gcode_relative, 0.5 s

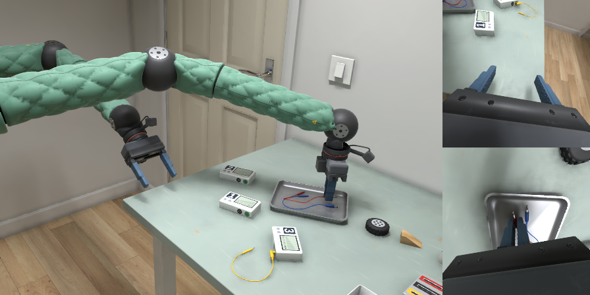R 825 -857 28, 0 0 -100, -79 -61 0, 7. L 535 -481 58, -10 -80 -60, -99 13 0, 82. Camera -114 -1221 592, 71 57 -41, 64 -77 3

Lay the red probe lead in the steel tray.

T1 G91 G1 X1.8 Y-2.8 Z-7.4 A0.0 B0.0 C0.0 S0.0
T2 G91 G1 X-0.2 Y0.1 Z0.2
